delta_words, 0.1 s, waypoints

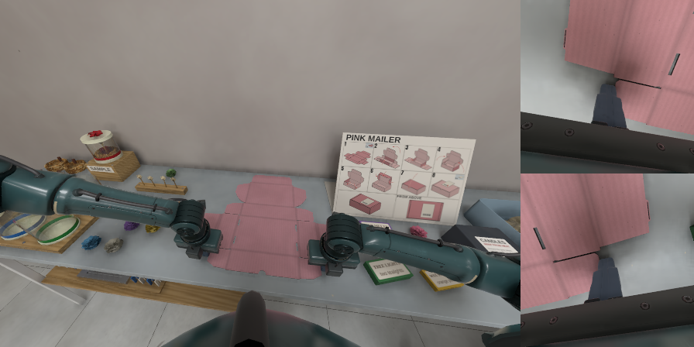R 183 513 228, 9 99 13, 99 -7 -13, 0. L -165 513 271, -5 99 15, 99 7 -13, 0. Base. Camera 527, 0 61 79, 100 0 0

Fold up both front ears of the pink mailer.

R left 9 down 2 near 17 ccw 1 tipleft 1 open 1 L right 2 down 1 near 14 cw 1 tipright 1 open 1 B500500500
